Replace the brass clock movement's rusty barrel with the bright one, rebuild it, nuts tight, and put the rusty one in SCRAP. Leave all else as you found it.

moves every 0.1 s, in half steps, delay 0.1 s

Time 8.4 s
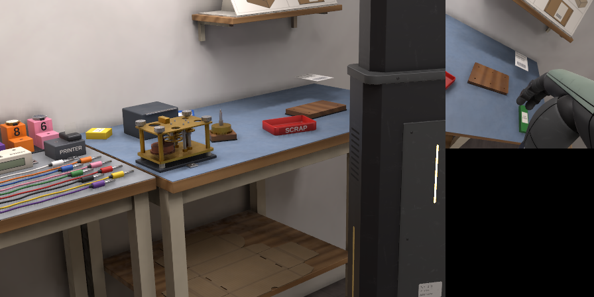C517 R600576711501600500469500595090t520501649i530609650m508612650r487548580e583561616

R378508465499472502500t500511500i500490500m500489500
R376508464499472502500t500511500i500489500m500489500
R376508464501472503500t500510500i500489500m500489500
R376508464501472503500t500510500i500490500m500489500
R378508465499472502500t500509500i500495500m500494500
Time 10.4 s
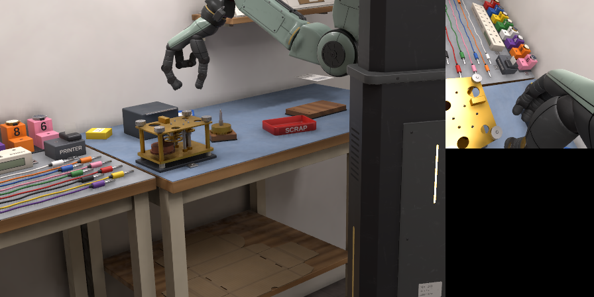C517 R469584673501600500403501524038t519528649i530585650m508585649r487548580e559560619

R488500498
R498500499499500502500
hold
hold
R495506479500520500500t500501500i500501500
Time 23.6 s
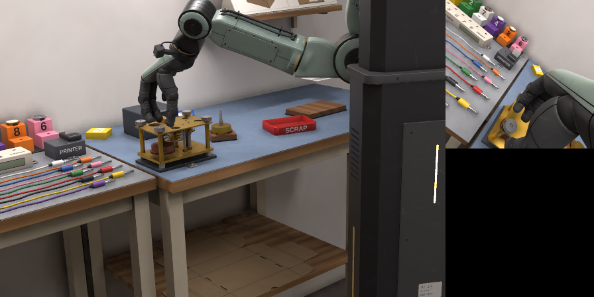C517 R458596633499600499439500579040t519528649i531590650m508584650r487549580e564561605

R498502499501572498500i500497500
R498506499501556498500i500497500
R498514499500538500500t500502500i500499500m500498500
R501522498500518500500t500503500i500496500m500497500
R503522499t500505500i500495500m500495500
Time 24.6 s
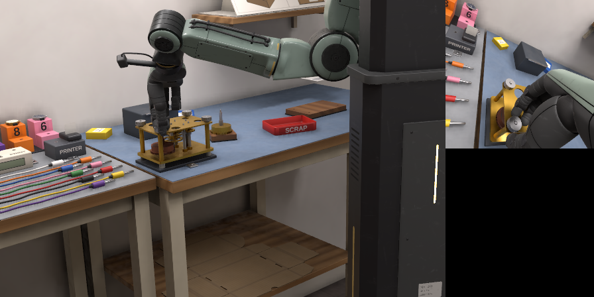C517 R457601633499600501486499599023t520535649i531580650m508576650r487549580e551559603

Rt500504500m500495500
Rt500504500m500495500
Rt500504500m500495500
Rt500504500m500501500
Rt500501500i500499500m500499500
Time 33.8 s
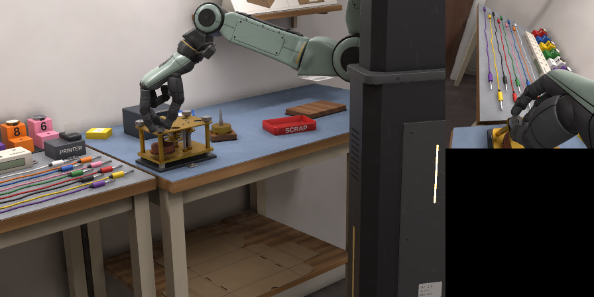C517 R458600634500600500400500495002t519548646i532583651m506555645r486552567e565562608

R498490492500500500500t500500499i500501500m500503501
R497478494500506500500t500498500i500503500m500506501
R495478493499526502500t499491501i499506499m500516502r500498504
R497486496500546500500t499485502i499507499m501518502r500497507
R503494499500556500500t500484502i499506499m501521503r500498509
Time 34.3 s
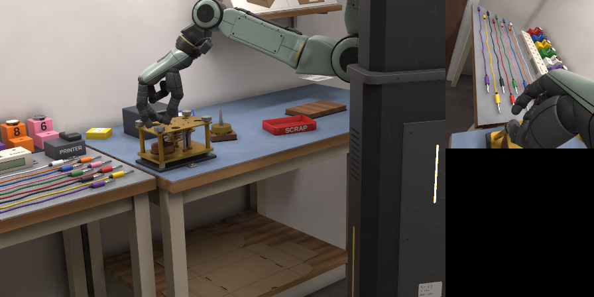C517 R457597633500600500400500504011t520545646i531587651m506563646r486551568e566562607

R502498501500560500500i500502500m501514503r500499507
R499500502500562500500t500494501i500499500m501508502r500500505
R498500499500562500500i500498500
R499500497500562500500i500497500
R499500497502564501500i500497500r500500501
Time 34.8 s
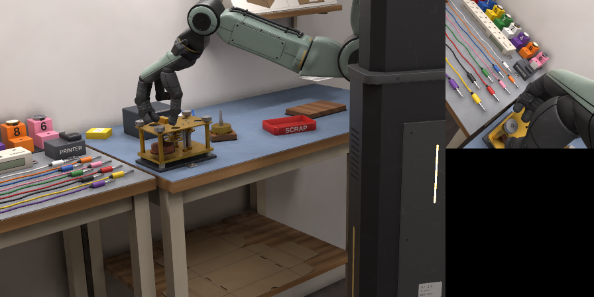C517 R458596633500600499418500557040t519528649i531591650m508584650r486549579e567562605

R498500499501568498500i500497500
R498500499501572498500i500497500
R496502498500570500500
R498510499500554500500i500498500
R500516500499536497500t500502500i500498500m500498500
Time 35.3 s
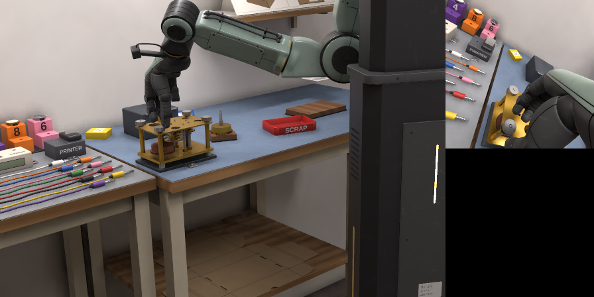C517 R457596633499600500470500595038t519528649i531586650m508584650r486549580e555560603

R501520498499518497500i500499500m501500500
R501522498t501508498i500496499m500497499r500500498
R500514500500498500500t500502500i500498500m500498500r501500500
Rt500503500i500496500m500496500r500500501
Ri500497501m500496501r500500501
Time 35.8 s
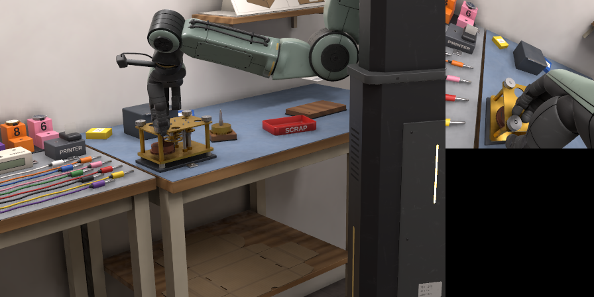C517 R457601633500600500486500599030t520533648i531582649m508582649r487549579e550559603

Rt500503500i500496500m500496500
Rt500503500i500495500m500495500
Rt500503500i500494500m500495500
Rt500503500i500499500m500495500
Rt500503500m500495500
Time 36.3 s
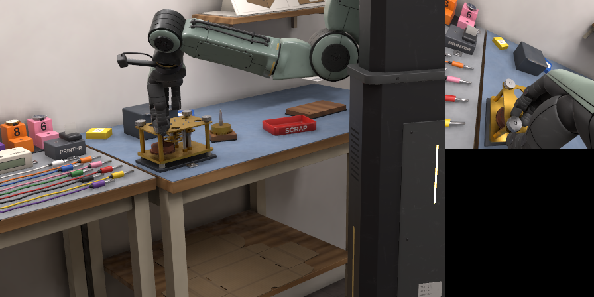C517 R457601633500600501486499599021t520536648i531578651m508575650r486549580e551559603

Rt500503500m500495500
Rt500503500m500498500
Rt500503501m500501500
Rt499503501
Rt499504500
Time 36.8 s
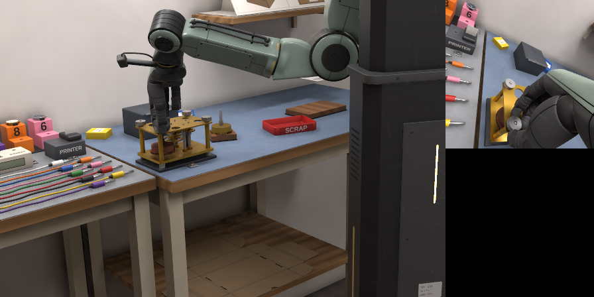C517 R457601633500600500486499599015t520540649i531579650m508571650r486549580e551559603

Rt500503499i500497499m500498499
R500502496t502514495i499491498m499492497r500500498
R496502482t503524491i498486496m499487495r500500496
R497502473498490499500t503529488i497482495m499486494
R501502478498460499500t503524489i497479493m500490495r500500496
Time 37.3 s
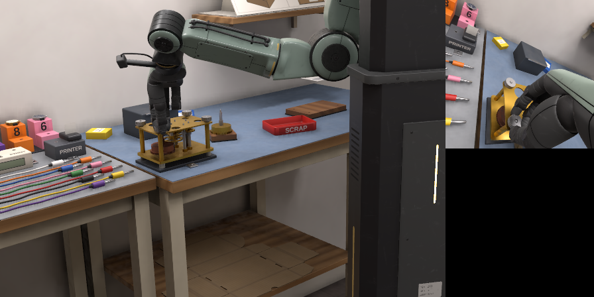C517 R457601631500600501486499599007t519548647i531582651m508567649r487549577e550559603

R503504481498432499500t503521491i498478494r500500497
R506504485497422501500t503519492r500500497
R505504487496424500500t503520491m499492496r500501497
R505504487496428498500r500501497
R507506488498432499500r500501497
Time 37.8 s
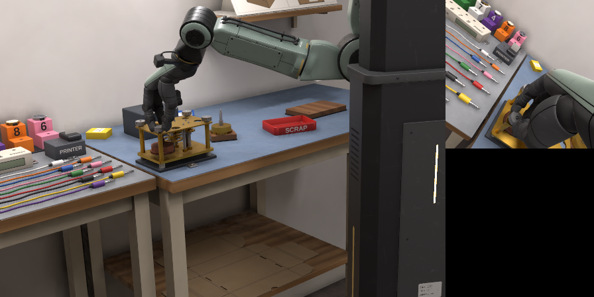C517 R459600631500600501433499574001t519555645i533587652m507563646r486549572e565562604

R508506489498436499500r500501497
R508506489498438499500
R508506489496440498500r500501498
R511506488496440498500
R511508488498440499500
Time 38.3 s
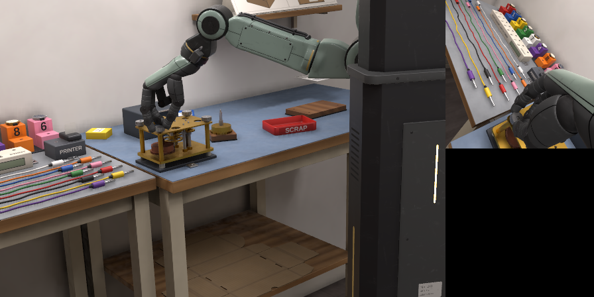C517 R460600633499600501403499526000t519556645i533587652m506563646r486551568e571562605

R508508489498446499500r500501500
R496508491496466498500
R485506490497486496500
R488506489
R490508490t504520491i496479494
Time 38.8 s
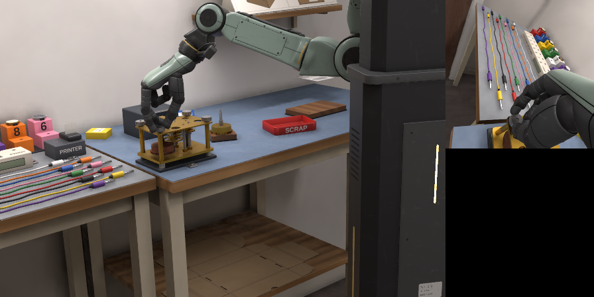C517 R458600634499600501400500496000t517553645i533582651m507558644r486552567e566562608

hold
Ri496479493
Rt504515494i497485496
Rt501504499i499496499m500499500
R494508490497496501500t500499500i500501500m500501500
hold
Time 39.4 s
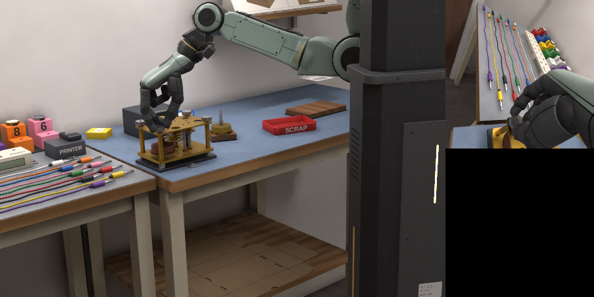C517 R458600634500600501400500496000t516551646i533582651m507557644r486552568e565562608

R495506493498500499500i500501500m500503500
R495492493t500499500i500501500
R495478493500506500500t500497500i500503500m500506501
R493478492499526502500t501489501i499505499m500517504r500498504
R497488496500546500500t501483502i499505499m500520505r500497507
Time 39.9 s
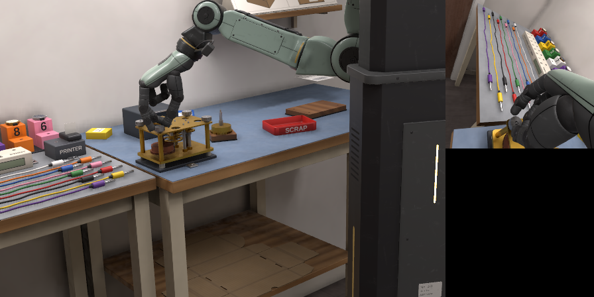C517 R457598634500600500400500497004t518549646i533584651m506560644r486552568e565562608

R500494500500556500500t502483502i498505499m501519504r500497508
R499496502502558501500t501488501i499502499m501511502r500499507
R497500501502560501500t501494501i499499500m501506501r500500505
R496502500500562500500t500498501i500497500r500500503
R496500500500564500500i500497500m501501500
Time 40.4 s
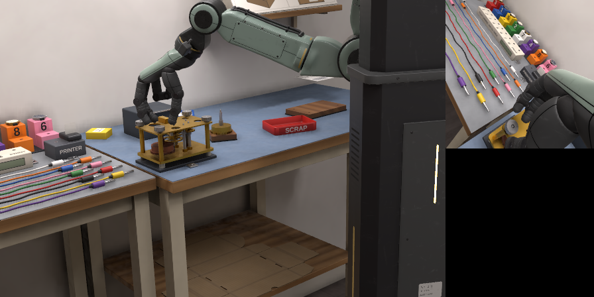C517 R457596633500600500412500547039t519528648i531590650m507584650r487549578e567562605

R498500499500566500500i500497500
R498500499500568500500i500497500
R496500500501572498500
R496502500501570498500
R496508498501554498500
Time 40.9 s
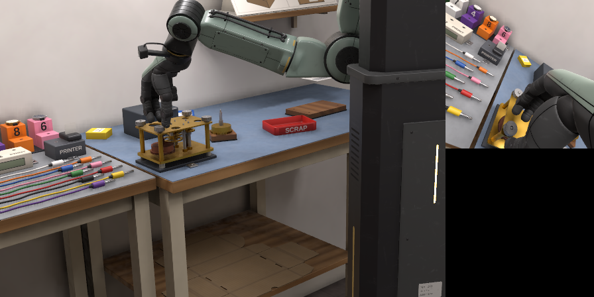C517 R456596633499600500458500591038t519528649i531585650m508585650r487548579e557560604

R498516499499536497500t500503500i500497500m500498500
R500522500498518499500t500504499i500498500
R501522498t500501500i500499500m499500500
R503514499500498500500t500503500i500497500m500498500
Rt500503500i500495500m500495500
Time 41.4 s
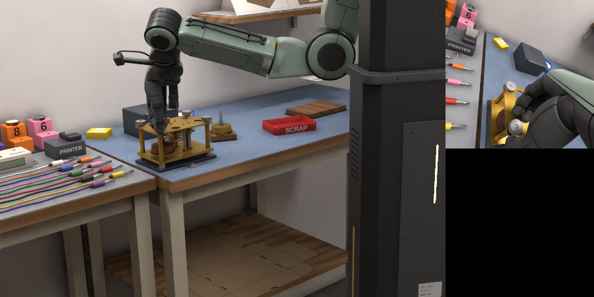C517 R456601633500600500487500599033t520531648i531583650m508583650r487548579e549558603

R500502500t500504500i500495500
Rt500504500i500494500m500495500
Rt500504500i500494500m500495500
R500502500t500504500i500494500m500495500
Rt500504500i500494500m500495500
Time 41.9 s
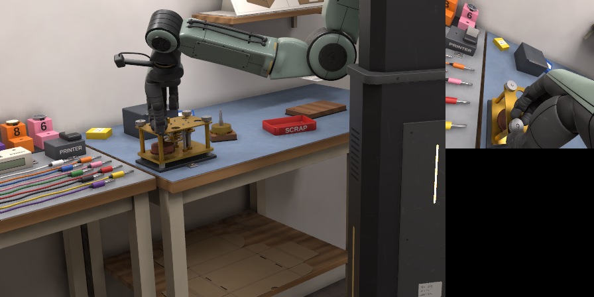C517 R456601633500600500486500599021t520536649i531576650m508576650r487548579e549558603

Rt500499500i500498499m500495500
Rt500503499i499496499m500499499
Rt501513496i498492497m500495497r500500498
Rt502523493i498488497m499491496r500500496
Rt503526491i498486495m499489495
Rr500500496
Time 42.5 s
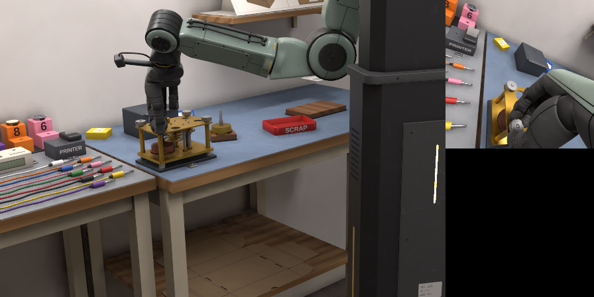C517 R456601633500600500486500599015t519539648i531573650m508572649r487548577e549558603

Ri497486495r500500497
R500502500498490499500r500500497
R500502500498460499500r500501497
R503502499500432500500
R503502499500424500500m500491496r500501497
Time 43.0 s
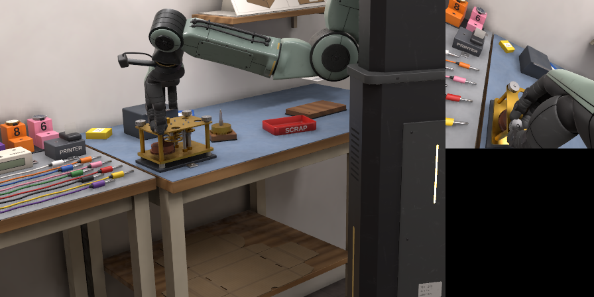C517 R456601633500600500473500596013t520540648i531572650m507571649r487549572e553559603

R502502501500428500500
R500502500500432500500t499523492i498485495r500501498
R500502500498436499500
R500502500497438501500r500502499
R500502500499440502500
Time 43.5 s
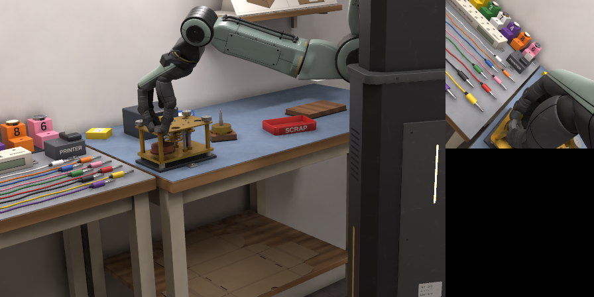C517 R456601633500600501420500559012t522540648i531572650m508571649r486550568e566562605

R500502500500440500500
R500500500500440500500
R500500500500442500500
R500500500500452500500
R500500500497474501500
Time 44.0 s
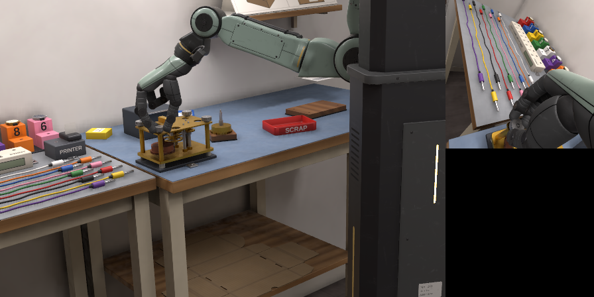C517 R456601634500600501400500507012t521540648i531572650m508571649r486552568e566562607

Rt499523491
R500500500500500500500
hold
Rt499514496i498492498m500494498
Rt500502500i500499500m500499500
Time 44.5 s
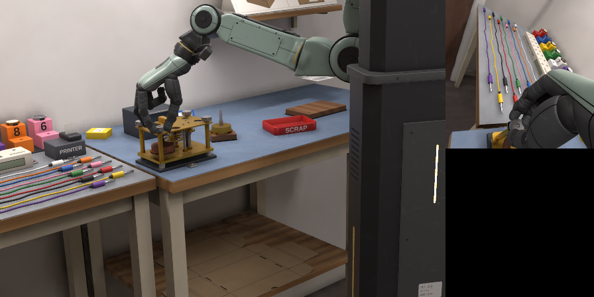C517 R456601634499600500400499495012t521540648i531572650m508571649r486552568e564561608

R500502500501498498500t500499500i500501500m500501500
hold
R498502499500502500500t500500499i500500499m500501499
R489500499t500499500i500501500m500501500
R483498498500500500500t500497500i500504500m500504500
Rt499494500i499509500m500508501r500498505
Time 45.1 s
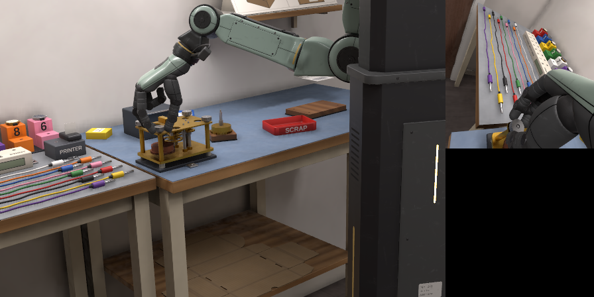C517 R455601633500600500400500495018t521536648i532573650m507573649r486552568e563561609

Rt499496500i499507500r500497508
Rt499497500m501505501r500497508
Rt499499499r500499506
R496498507r500500504
R487498520t500501500
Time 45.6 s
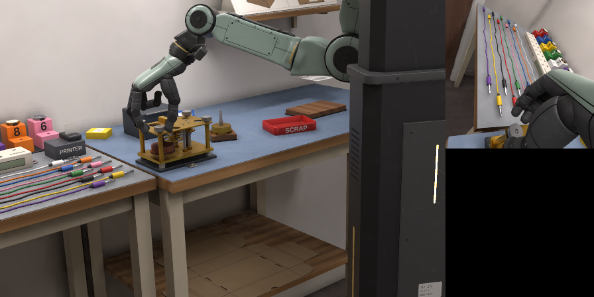C517 R454601633500600500400500495034t519528649i531582650m508581650r487548577e562561609

R477500526t500502501
R464500517t500504500
R460500498t500507500
R468500476t502507499
R483498461t503507499
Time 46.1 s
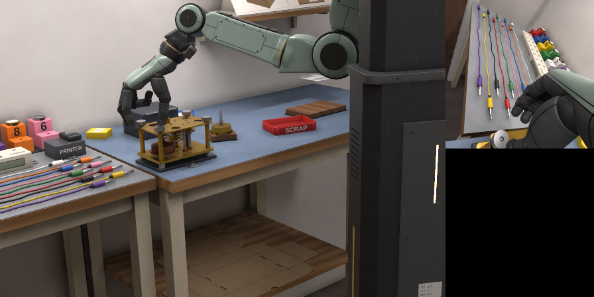C517 R447601637500600500400500495036t517526649i531582650m508581650r487549579e555560612

R503500456t506505500
R525502463t506500500
R539500483t504497501
R541500504t501495501
R532500524t498495501
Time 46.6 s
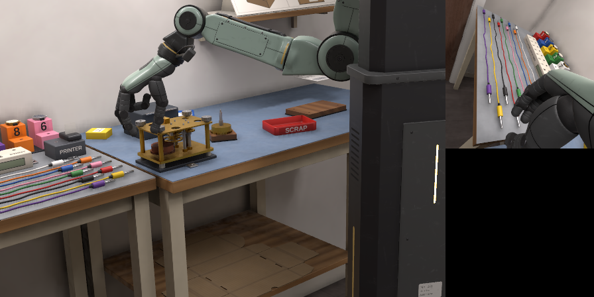C517 R449600629500600500400500495028t522535648i531582650m508582650r487549579e559561609

R515502535t497496500
R494500540t495497500
R476498535
R462498520t495502499
R457500499t497505499
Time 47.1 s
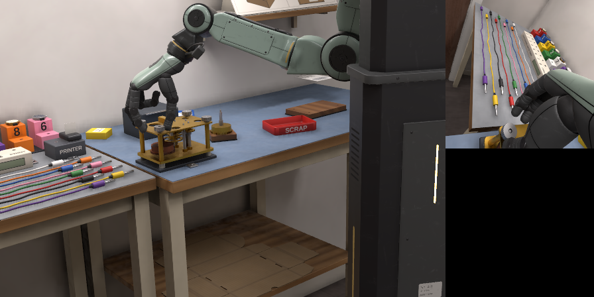C517 R451600636500600500400500495037t520525649i531582650m508582650r487549579e559560611

R465498476t499506499
R481498460t502507500
R502498455t505506500
R523500462t508502501
R537502482t507497501
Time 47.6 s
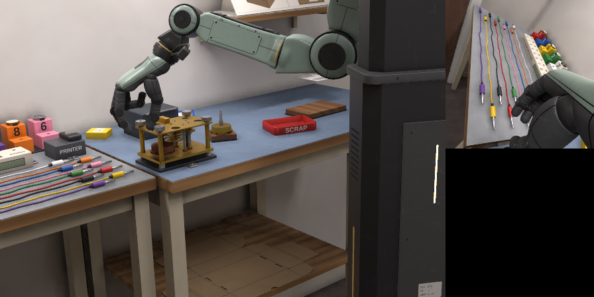C517 R445600631500600500400500495027t514536648i531582650m508582650r487549579e555560611

R542502502t505493501
R535502524t501491501
R518502537t498491501
R495500543t496493501
R476500535t495496500
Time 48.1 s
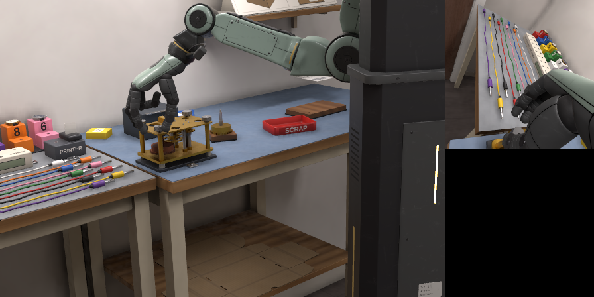C517 R453600633500600500400500495032t525530649i531582650m508582650r487549579e562561609

R464500517t496500500
R461500497t498503500
R468498476t500504500
R484498462t502504500
R505500457t504502500
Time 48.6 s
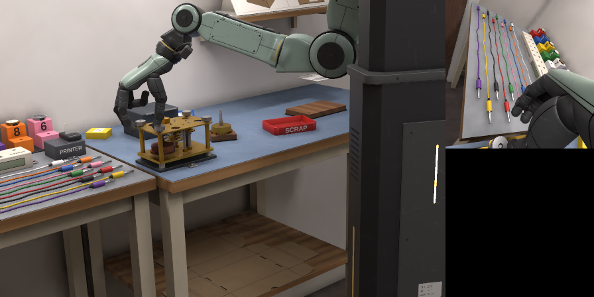C517 R445600636500600500400500495034t515528649i531582650m508582650r487549579e554559612

R526502464t505498501
R539500483
R544502503t500494501
R532500524
R519500531t498497500
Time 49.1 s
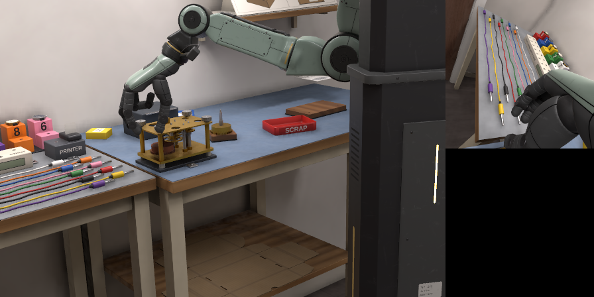C517 R451600629500600500400500495031t522531649i531582650m508582650r487549579e561561609

R508500518
Rt498501499
Rt499502500
hold
R500500500t500502500
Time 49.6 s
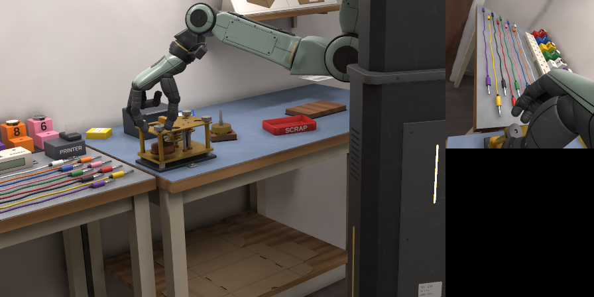C517 R454600633500600500400500495034t520528649i531582650m508582650r487549579e562561609

R492500510
R484500525
R470500525
R460500510t500504499
R463500489
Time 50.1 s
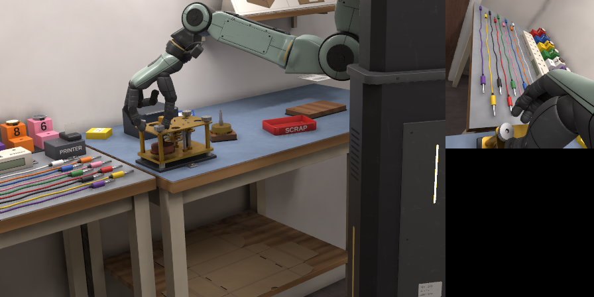C517 R450600637500600500400500495035t518528649i531582650m508582650r487549579e558560611

R473500469t502503500
R493498459t502501500
R513498459t503499501
R531500473
R539502492t501496501
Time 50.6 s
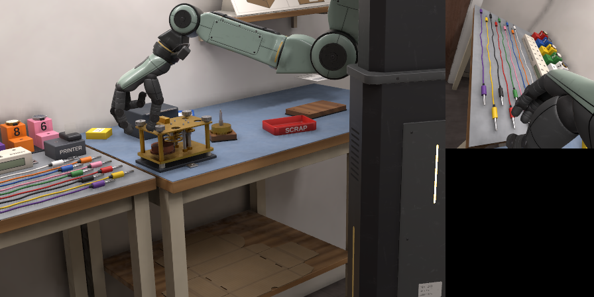C517 R445600630500600500400500495028t520534648i531582650m508582650r487549579e556560610

R537502511
R528500529t499496500
R508500539t498498500
R488500539
R471500528t498501499
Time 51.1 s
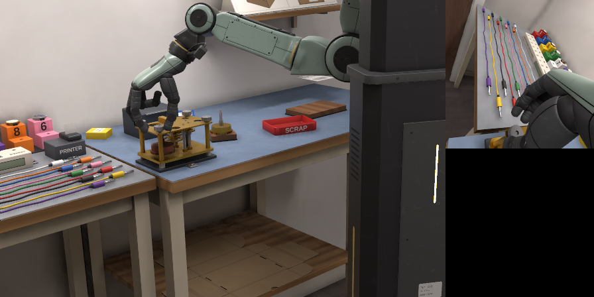C517 R453600634500600500400500495034t521528649i531582650m508582650r487549579e561561609

R460500510t499503499
R463500489
R473498469t501503500
R493498459
R511500458t503500501
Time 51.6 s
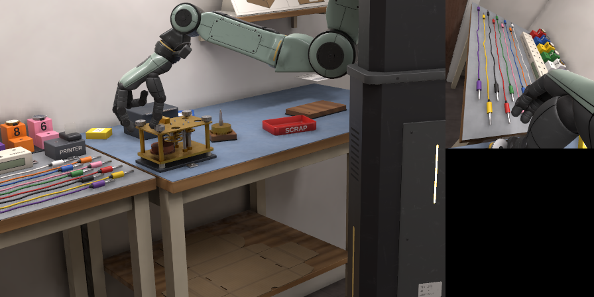C517 R445600635500600500400500495031t517532648i531582650m508582650r487549579e554559612

R530502471t503497501
R542502491
R540502510t500495501
R528500529t499496501
R508500539t498497500
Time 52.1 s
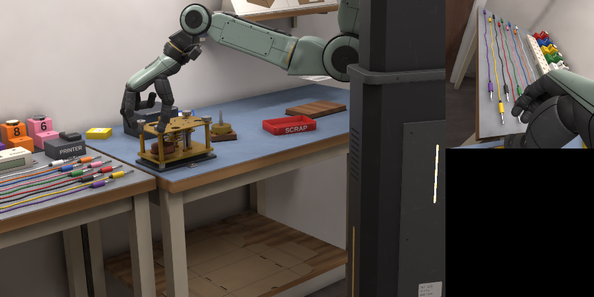C517 R452600630500600500400500495031t522531649i531582650m508582650r487549579e561561609

R488500539
R472500526t498501499
R463500509t499503499
R463500489t500504499
R472500471t501504500
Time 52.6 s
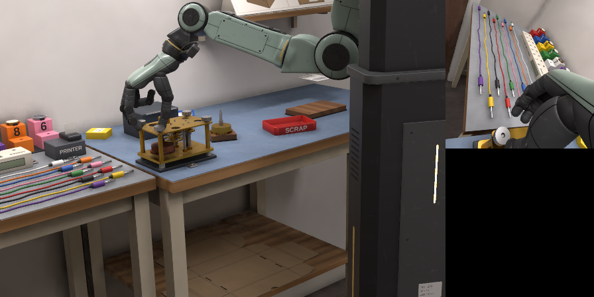C517 R448600638500600500400500495035t518527649i531582650m508582650r487549579e556560612

R491500458t502502500
R512500457t503500501
R531500472t503498501
R542502491t502497501
R539502512t500495501
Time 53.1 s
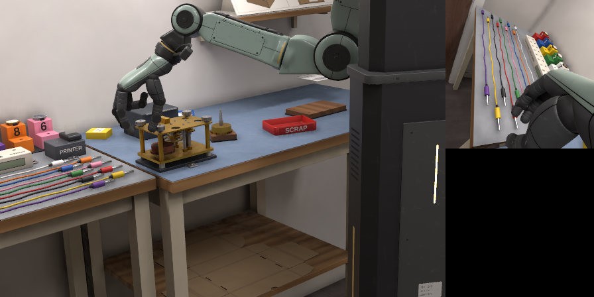C517 R447600629500600500400500495028t521534648i531582650m508582650r487549579e557560610

R528500529
R520500529t498497500
R519504515t498501500i500499500m500499500
R516504504500496500500t498502500i500495500m500496500
R508500498500490500500i500494500m500494500
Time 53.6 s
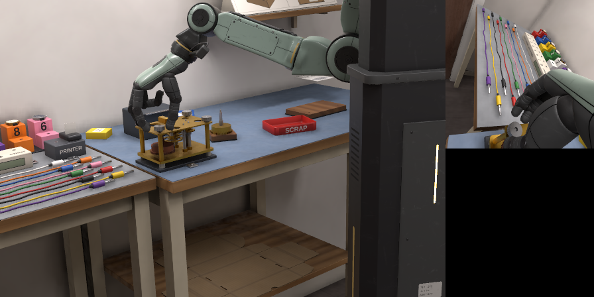C517 R455600634500600500400500495034t520529649i531582650m508581650r487549579e563561609

R503498499500484500500i500494500m500494500
R499500502500480500500i500494500m500494500
R497502501500476500500i500494500m500494500
R500502500501472498500i500499499m500494499
R502500501501470498500t500506499i499497499m500498499
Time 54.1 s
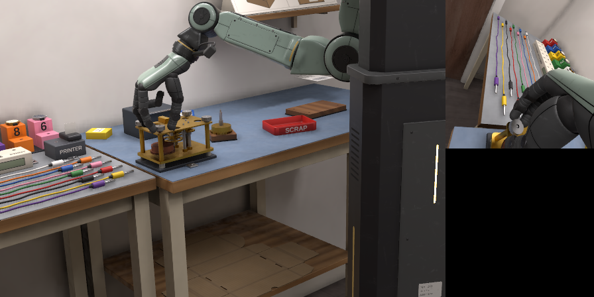C517 R456600634499600500402499479023t519530649i531573651m508573650r487549579e562561610

R502500501498468499500t501514497i499494498m499496497r500500498
R502500501498476499500t502522494i498489497m499492496r500500496
Rt502522493i498487496m499489495
Rt502520493r500500497
Rt502521493i498486495m500488495r500500497
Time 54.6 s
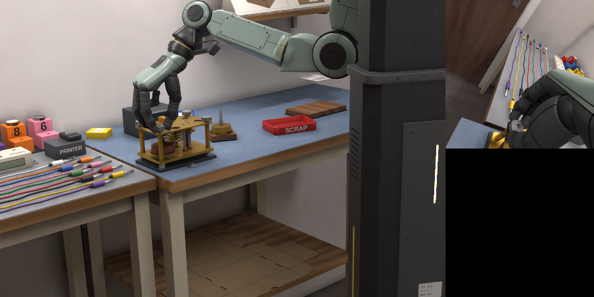C517 R456600634500600500409500458013t520539648i531571650m508570649r487549576e557560613

Rr500500497
R502500501500480500500t501518494m500489496r500501497
R502500501500446500500t501518494i497488496m499490496r500501497
R502492501500442500500t501516495i497489496r500501497
R502478501500468500500r500501497
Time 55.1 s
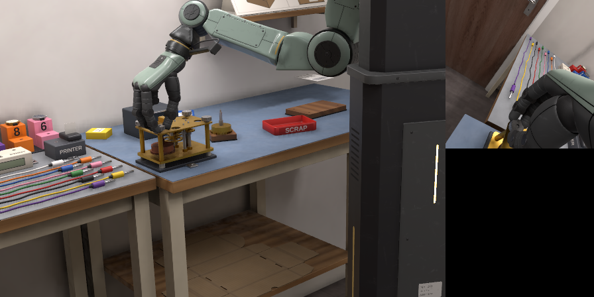C517 R456600634500600500419500442012t520539648i532570650m508571650r487550571e552558616

R502472501m499491496
Rt502516495r500501498
Rt502516495i498490496r500501499
hold
hold
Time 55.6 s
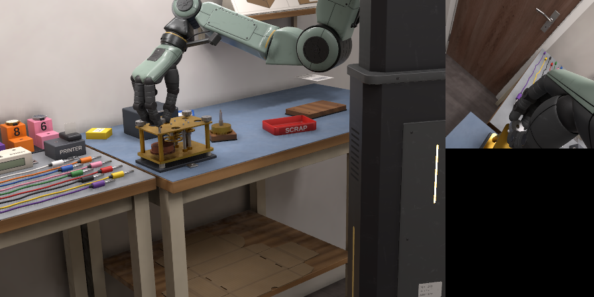C517 R456596634499600500428500431012t520539648i531570650m507570649r486551567e549557619

R498500499
R500498500
R506490519
R513482543
R526484573498502499500
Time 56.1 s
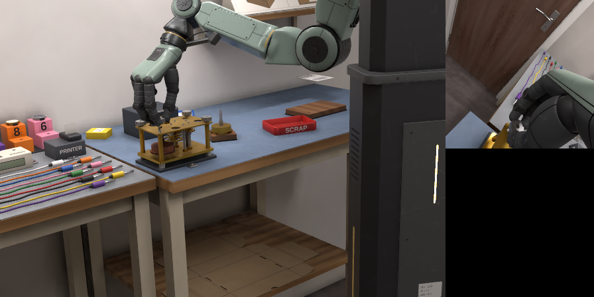C517 R456596635500600500428500431012t520539648i531570650m507570649r486551567e548557619

R538492598498504499500
R544496611500508500500
R548496617501510498500t501515496i498490497
R548498615501510498500
R548502615501512498500
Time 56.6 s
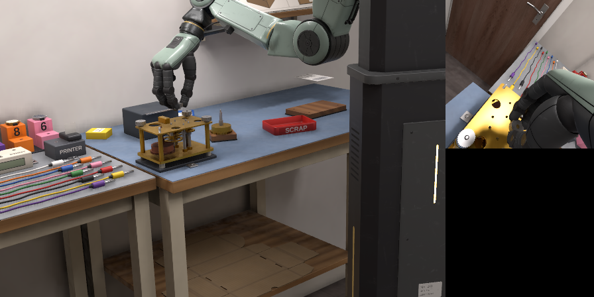C517 R466593662500600499424499435012t520538648i531570650m507570649r486551567e548555629

R550512616501516498500
R550520616503520499500t501516495m500493497
R550530612503526499500
R548540608503532499500
R546554603503536499500
